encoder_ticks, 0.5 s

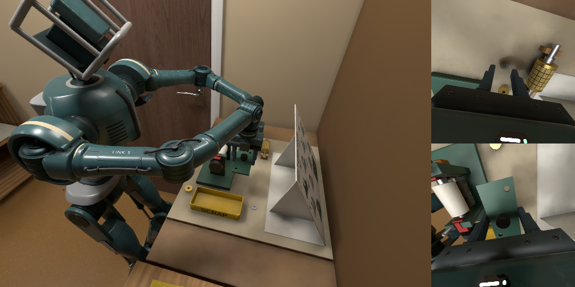R joints 89 -5 -86 56 -93 93 -24, 521 68 141, 0 0 -100, 100 -10 0, 62. L joints 80 45 -88 79 -96 84 -61, 537 280 52, 0 0 -100, 100 -10 0, 34. Torso joints 443. Base. Camera 512 -564 715, -12 77 -63, 99 17 2
3063,1996,1069,2688,994,3106,1778,62,2954,2557,1048,2949,952,2998,1357,34,443,0,0,2048

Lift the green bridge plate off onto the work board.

2961,1973,1016,2543,945,2995,1663,53,3052,2599,1078,3167,1016,3112,1528,34,444,0,0,2048
